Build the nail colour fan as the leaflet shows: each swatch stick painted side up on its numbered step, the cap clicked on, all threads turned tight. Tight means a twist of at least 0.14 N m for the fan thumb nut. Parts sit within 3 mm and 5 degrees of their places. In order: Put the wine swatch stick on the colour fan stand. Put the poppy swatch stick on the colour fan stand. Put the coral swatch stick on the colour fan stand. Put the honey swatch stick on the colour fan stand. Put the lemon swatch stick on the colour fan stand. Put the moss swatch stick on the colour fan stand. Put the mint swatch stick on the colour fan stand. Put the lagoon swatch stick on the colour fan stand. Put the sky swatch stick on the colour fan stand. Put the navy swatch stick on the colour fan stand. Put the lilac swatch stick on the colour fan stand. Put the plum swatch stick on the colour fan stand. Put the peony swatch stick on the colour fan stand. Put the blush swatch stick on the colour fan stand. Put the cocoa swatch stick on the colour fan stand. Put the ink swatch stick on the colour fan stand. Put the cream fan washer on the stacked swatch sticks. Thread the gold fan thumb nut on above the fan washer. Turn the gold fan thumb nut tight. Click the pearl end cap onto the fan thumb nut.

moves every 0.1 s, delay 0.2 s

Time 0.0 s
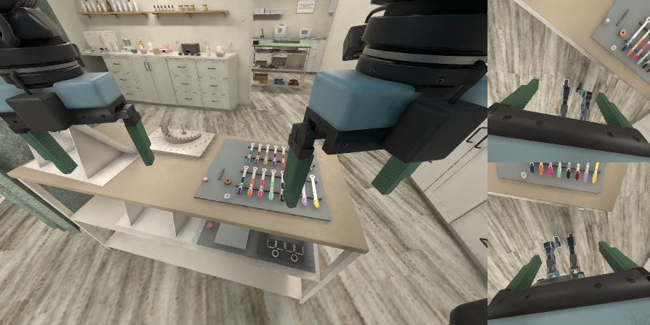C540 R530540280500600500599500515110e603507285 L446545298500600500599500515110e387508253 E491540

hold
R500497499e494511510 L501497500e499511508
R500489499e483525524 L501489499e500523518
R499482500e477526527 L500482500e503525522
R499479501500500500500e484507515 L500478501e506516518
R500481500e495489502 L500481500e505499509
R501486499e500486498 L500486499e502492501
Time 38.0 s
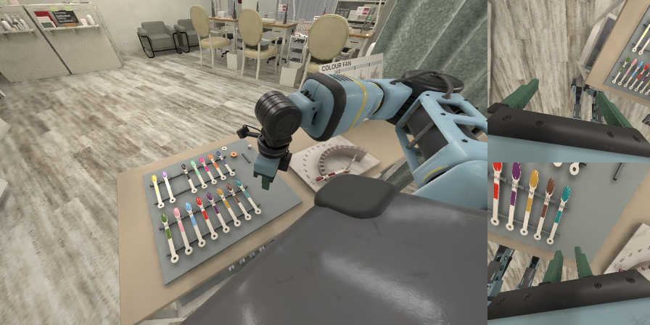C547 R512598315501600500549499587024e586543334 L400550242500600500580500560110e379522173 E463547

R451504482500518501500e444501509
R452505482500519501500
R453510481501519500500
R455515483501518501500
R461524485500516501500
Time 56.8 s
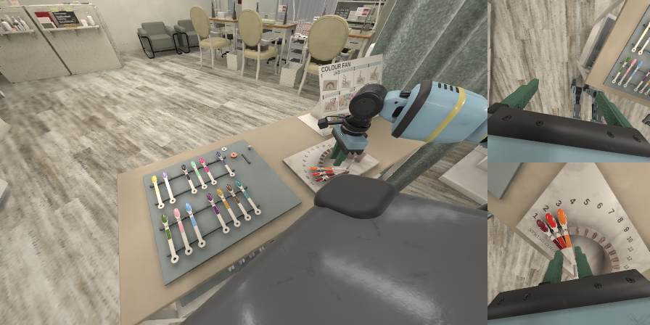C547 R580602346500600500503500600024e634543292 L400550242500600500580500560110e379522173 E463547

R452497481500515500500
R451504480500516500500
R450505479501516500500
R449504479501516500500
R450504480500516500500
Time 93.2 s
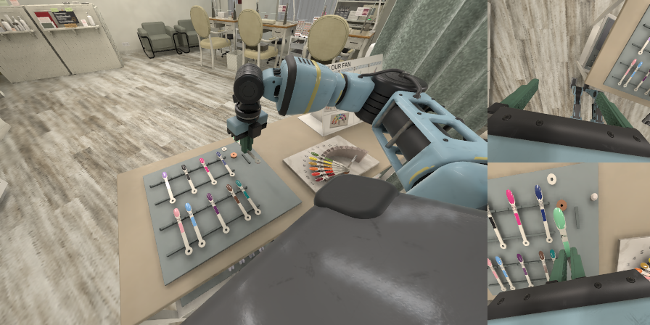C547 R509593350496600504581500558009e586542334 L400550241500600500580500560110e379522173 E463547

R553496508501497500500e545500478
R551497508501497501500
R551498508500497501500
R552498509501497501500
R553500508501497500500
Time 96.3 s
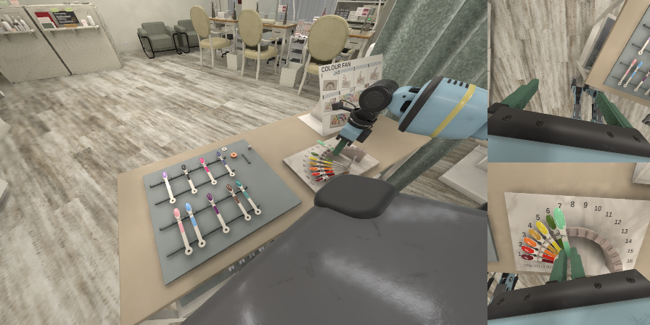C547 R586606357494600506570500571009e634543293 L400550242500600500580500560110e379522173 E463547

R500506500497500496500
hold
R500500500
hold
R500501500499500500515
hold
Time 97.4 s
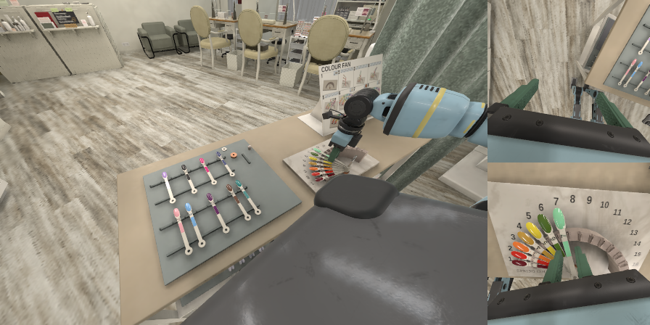C547 R586611357501600500571500571024e632543297 L400550242500600500580500560110e379522173 E463547

R498470500e503503497
R495460498
R481465491500502500500
R465479483500503500500
R454492479500504500500
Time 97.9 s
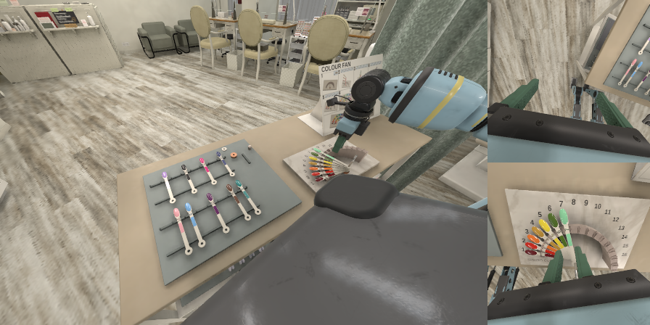C547 R582596355500600500571500570024e632543297 L400549242500600500580500560110e379522173 E463547

R452501477500505499500
R452504477500505500500
R452505477500505500500
R451505477500505500500
R451505476500504500500
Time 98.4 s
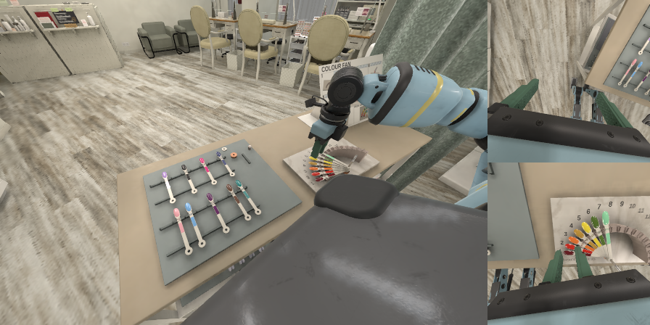C547 R556595343501600500577499563024e624543308 L400549242500600500580500560110e379522173 E463547

R451504476500504501500
R451505477500505501500e465499530
R451505477500505500500
R451506477500505500500
R452510476500505501500
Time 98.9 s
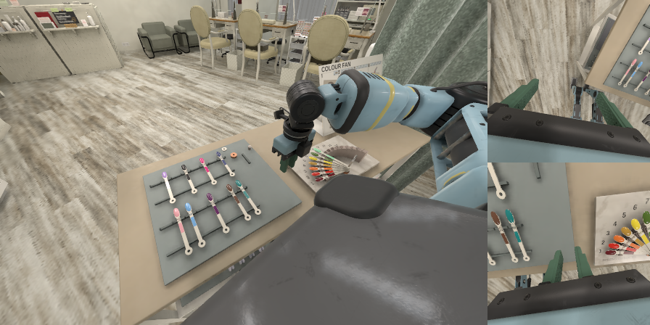C547 R532597332501600500582499557024e610544321 L400549242500600500580500560110e379522173 E463547

R454514478500505501500e452504521
R460521481500504500500
R468527485500504501500
R481526490
R493518496
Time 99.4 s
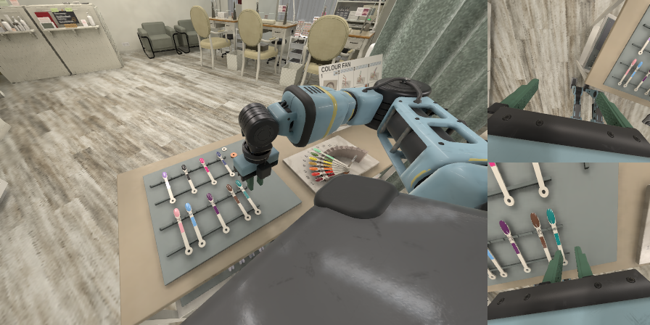C547 R506607319501600500587499549024e581548335 L400550242500600500580500561110e379522173 E463547

R498509499
R500503500500500500500
hold
hold
R500505501
R499511502
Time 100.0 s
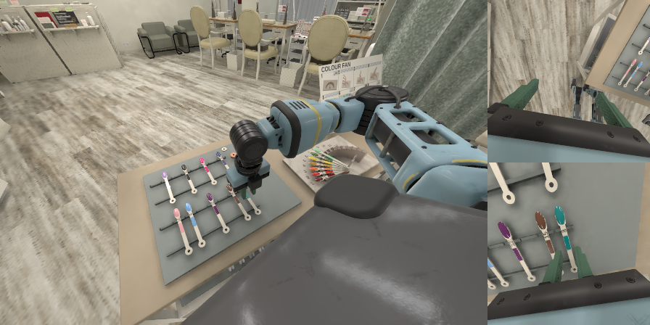C547 R504612318500600500588500548024e578550335 L400550242500600500580500560110e379522173 E463547

R499513502
R500511501
R500507500
R500503500
R500501500
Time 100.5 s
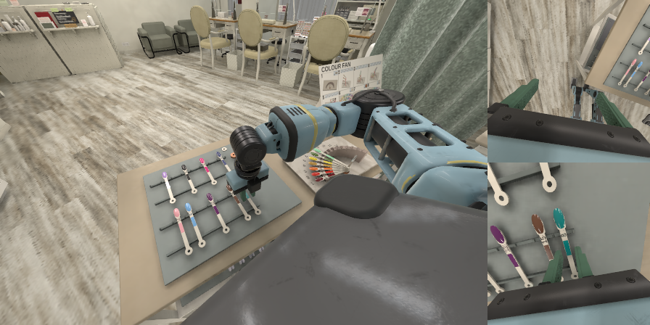C547 R504618319501600500588500548024e578553335 L400550242500600500580500560110e379522173 E463547

hold
R500500500500500500476
hold
hold
hold
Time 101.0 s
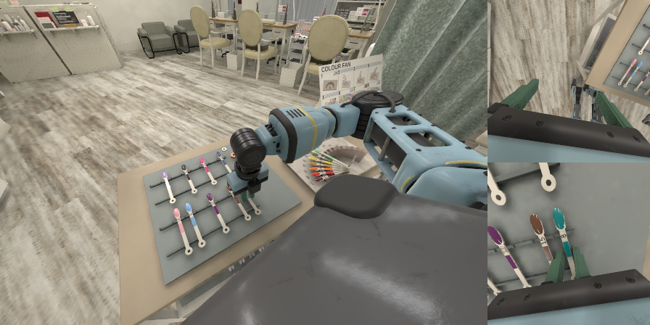C547 R504618319500600500587500548010e578553335 L400550242500600500580500561110e379522173 E463547

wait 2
R500493500
R501484500
R505470502e507484500
R511460507501499501500e516478498
R522459513
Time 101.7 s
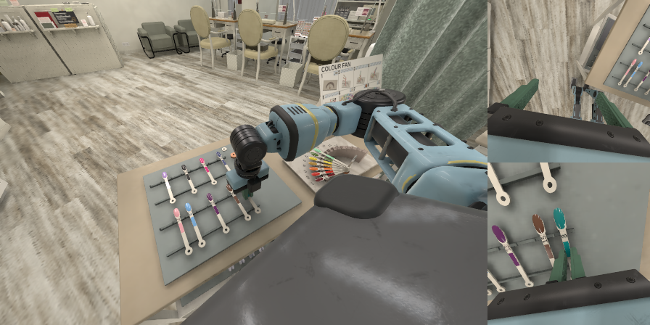C547 R504613319500600500587500549009e579549335 L400550242500600500580500561110e379522173 E463547

R533466517501499500500
R541475521501499500500
R545483523501499501500
R546489524502498501500
R547492525
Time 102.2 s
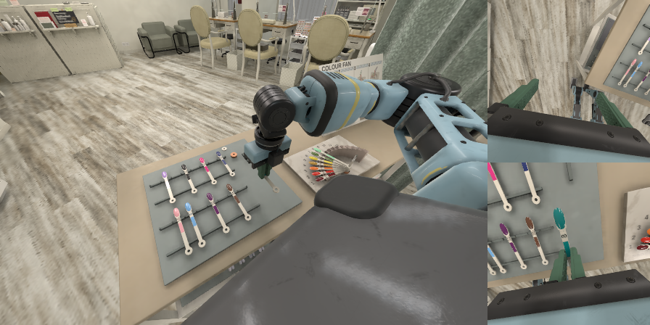C547 R521595327498600502586500550009e601542327 L400549241500600500580500561110e379522173 E463547

R548494525501499500500
R548496525501499501500
R548497525502499501500
R548498525502499500500
R547500525502499500500
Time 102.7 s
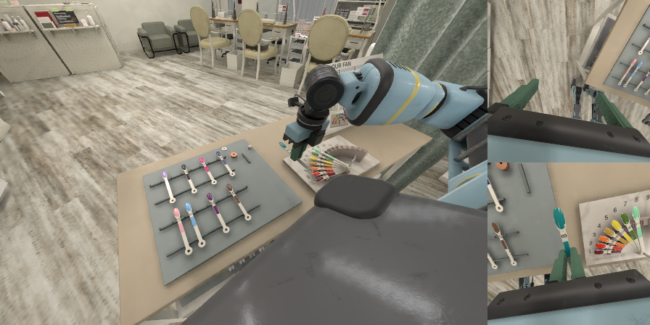C547 R547591341496600505585501553009e622542310 L400549241500600500580500560110e379522173 E463547

R548501525501499501500
R548501525501498501500e516503477 Le500499500
R548502525502498501500
R544502524
R541503521501499500500
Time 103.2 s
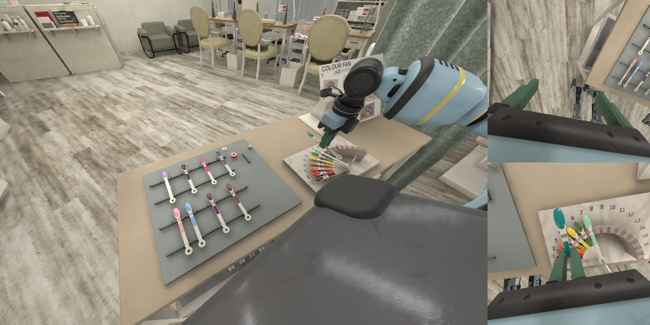C547 R573591355494600508584501555009e632543296 L400549241500600500580500560110e379522173 E463547

R530501516
R519500510501500500500
R509500505
hold
hold
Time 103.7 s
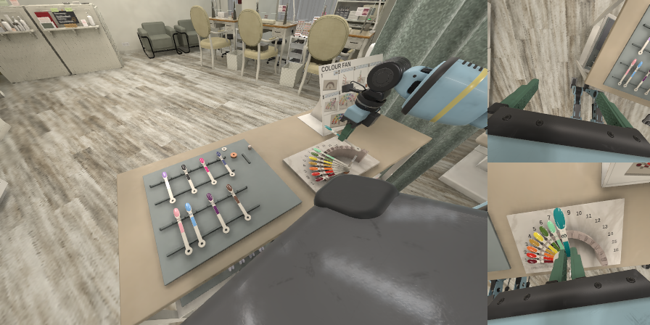C547 R590592363493599510583500556009e634543293 L400549241500600500580500560110e379522173 E463547

hold
R498501497
R497502494
R495503490
R494505488
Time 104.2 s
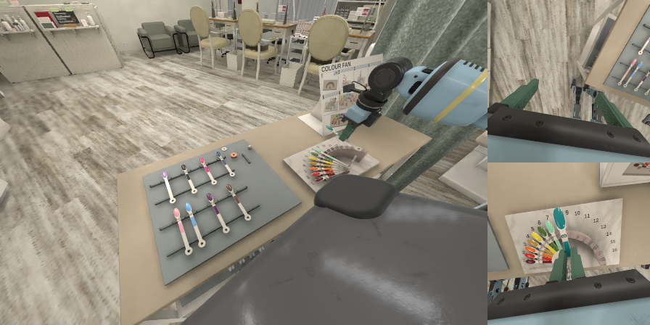C547 R590592362494599510583500556009e634543292 L400549241500600500580500561110e379522173 E463547

R496506492e502505497
R498507497e501504498
R499508499
R500511499
R501515500
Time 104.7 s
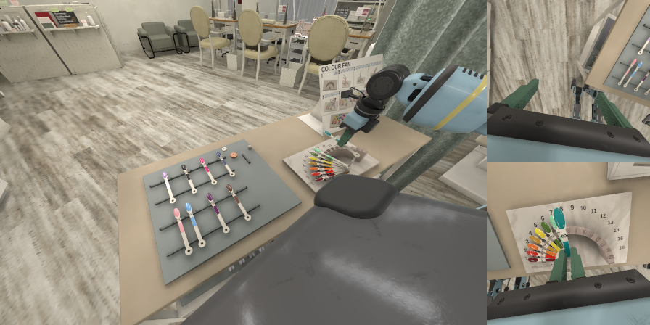C547 R588596359494599510583500556009e635544290 L400550242500600500580500560110e379522173 E463547

R501520500
R500524500497500498500
R500524500495500497500
R500520501494500496500
R500513501494500496500
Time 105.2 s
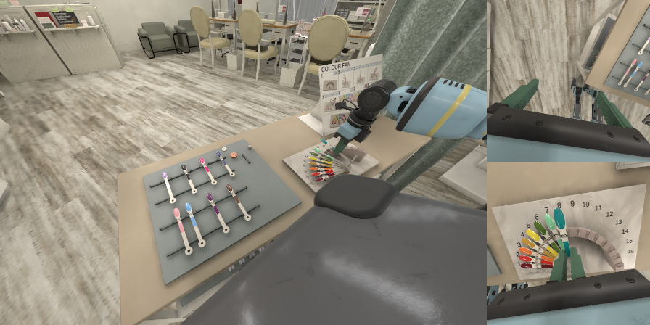C547 R588607359496600506583500556009e634543293 L400550242500600500580500560110e379522173 E463547

R500506500496500497500
R500502500
hold
hold
R500501500500500500515
hold
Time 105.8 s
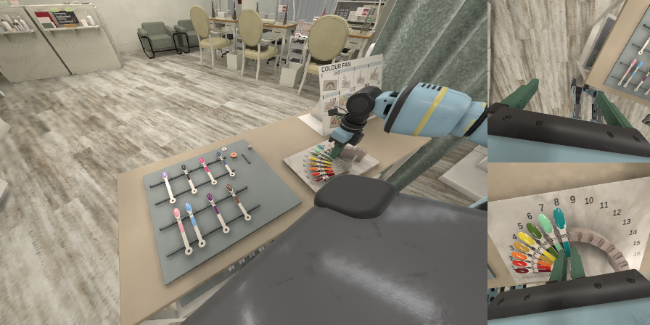C547 R588610359500600500583500556009e632543297 L400550242500600500580500561110e379522173 E463547

hold
hold
R499497500
R499490500
R499477500
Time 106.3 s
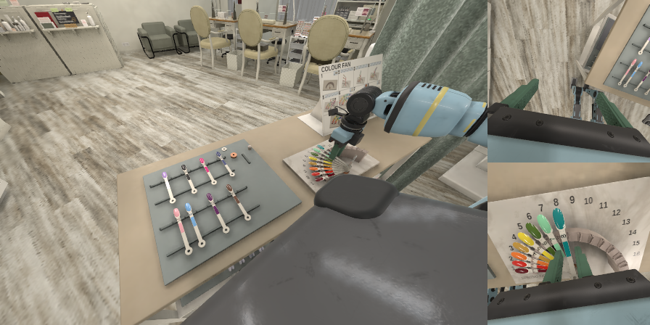C547 R588610359500600500583500556024e632543297 L400550242500600500580500560110e379522173 E463547

R498463499
R488462494
R471472485e497503507
R459486479500501499500
R454496476
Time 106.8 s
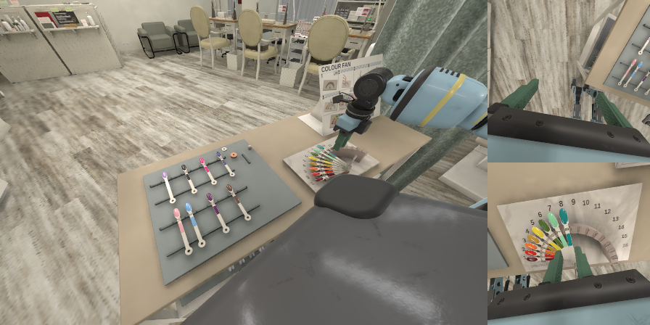C547 R584595357500600500583500556024e631543298 L400550242500600500580500560110e379522173 E463547

R452502475
R452503475500501500500
R452503475
R452503475
R452503475500501501500
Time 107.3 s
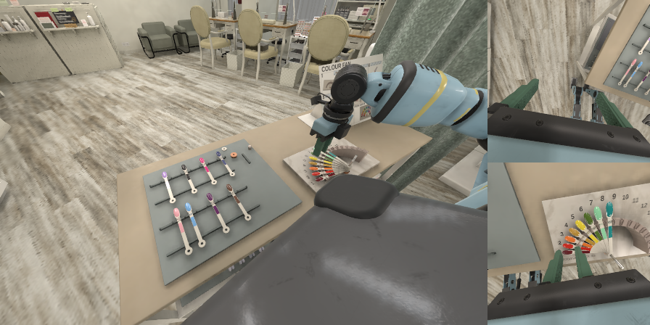C547 R558594344501600500584499554024e624543308 L400549241500600500580500561110e379522173 E463547

R452503476e470498530
R453503476500501500500
R452503475500501500500
R451504474
R451503475500501501500
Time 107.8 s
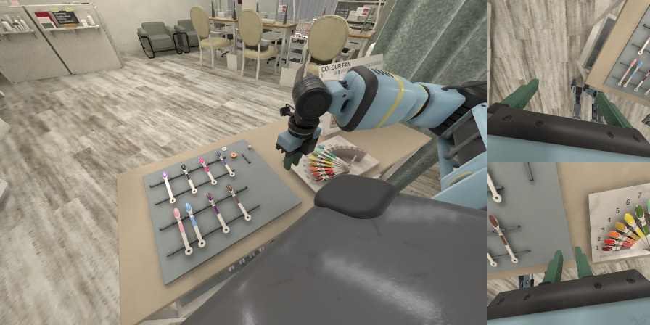C547 R532596330501600500585499553024e606543324 L400549241500600500580500561110e379522173 E463547

R452503476e448498522
R453503476500501500500e445498519
R453503476500501500500e443500515
R453504475500501501500e442502510
R452502475e444501506
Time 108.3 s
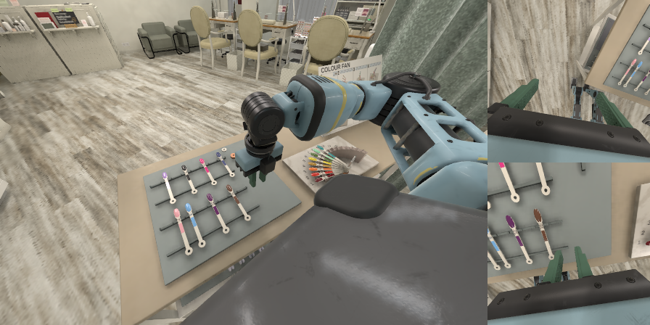C547 R506598316501600500586499551024e576543336 L400550242500600500580500560110e379522173 E463547

R452504475500501501500e441502501
R452506475e442503497
R453510476500501500500e444506493
R457516478e450509490
R464525481
